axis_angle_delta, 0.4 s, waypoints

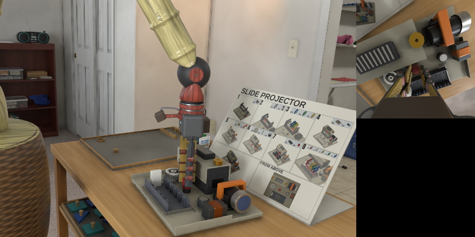R 467 -315 59, -1 -1 -100, -57 -82 1, 23. Base. Camera -126 -936 435, 64 73 -24, 76 -65 5

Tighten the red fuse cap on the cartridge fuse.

position: 0.0 0.0 0.0; rotation: 0.05 -0.34 -0.94 0.1; gripper: 3.8
base: 0.0 0.0 0.0
